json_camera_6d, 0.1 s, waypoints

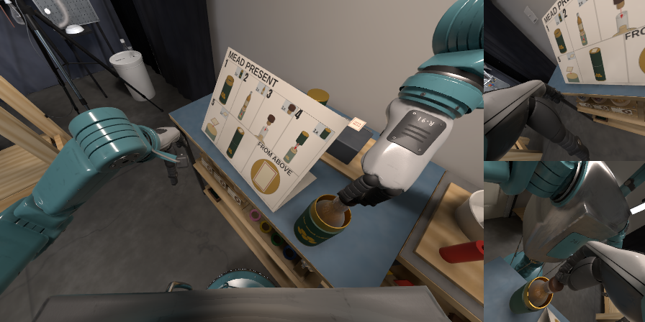R 178 53 271, 0 59 81, -71 57 -42, 0, tips 12 48 122, 21 47 124, 3 48 123. L -166 0 460, 0 58 81, 2 81 -58, 96, tips 15 12 123, 21 -106 124, 4 -106 125. Base. Camera 498, 0 -58 -81
{"right": {"position": [0.178, 0.053, 0.271], "rotation": [0.704, 0.576, -0.415, -0.710, 0.568, -0.415], "gripper": 0.000, "thumb": [0.012, 0.048, 0.122], "index": [0.021, 0.047, 0.124], "middle": [0.003, 0.048, 0.123]}, "left": {"position": [-0.166, 0.000, 0.460], "rotation": [1.000, -0.017, 0.012, 0.021, 0.814, -0.581], "gripper": 0.096, "thumb": [0.015, 0.012, 0.123], "index": [0.021, -0.106, 0.124], "middle": [0.004, -0.106, 0.125]}, "base": [0.000, 0.000, 0.000]}

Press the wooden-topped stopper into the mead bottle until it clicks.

{"right": {"position": [0.181, 0.045, 0.264], "rotation": [0.705, 0.578, -0.412, -0.709, 0.572, -0.412], "gripper": 0.044, "thumb": [0.014, 0.008, 0.128], "index": [0.024, 0.091, 0.129], "middle": [0.003, 0.092, 0.128]}, "left": {"position": [-0.165, -0.002, 0.461], "rotation": [1.000, -0.016, 0.012, 0.020, 0.813, -0.581], "gripper": 0.096, "thumb": [0.015, 0.012, 0.123], "index": [0.021, -0.106, 0.124], "middle": [0.004, -0.106, 0.125]}, "base": [0.000, 0.000, 0.000]}
